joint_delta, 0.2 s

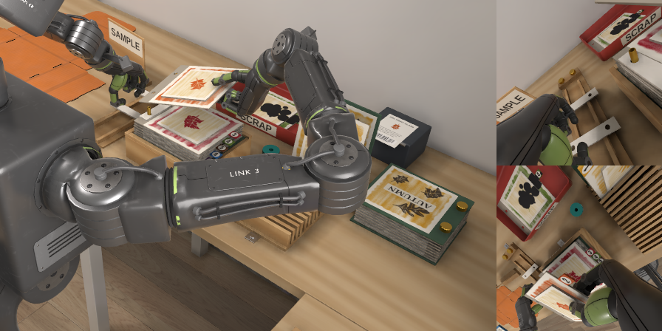R joints 100 50 -90 99 125 -67 128, 472 -75 992, -7 97 -23, 9 -22 -97, 1, tips 15 37 124, 24 53 126, 6 54 125, -10 43 56, -22 42 50. L joints 111 51 -123 118 55 -58 81, 493 205 827, 0 0 -100, -100 0 0, 18, tips 17 -24 107, 17 -70 108, 7 -44 74, -10 -40 65, -22 -39 59. Torso joints 301. Base. Camera -381 -716 1632, 66 43 -62, 59 -80 7

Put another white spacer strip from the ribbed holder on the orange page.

R459516492529492556527499t502516494i498491496m500493497r500500500l500500500 L500500500500501500499501t499500501i500500500m500500500r500500500l500500499 B500500500
